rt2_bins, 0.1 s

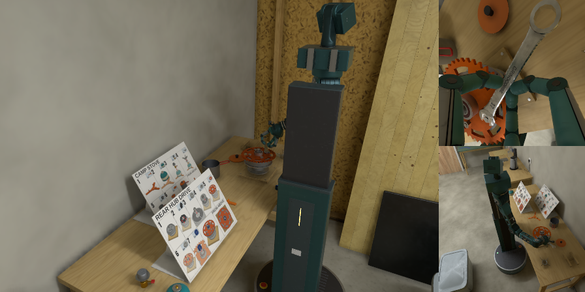R 345 362 138, -19 43 -88, 34 -82 -47, 9, tips 0 -23 138, 6 3 135, -7 4 136. Base. Camera -1403 -264 996, 79 44 -42, 48 -88 -2

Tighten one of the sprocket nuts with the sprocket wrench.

0 129 123 128 128 128 117 255 128 128 128 128 128 128 128 128 128 128 128 128
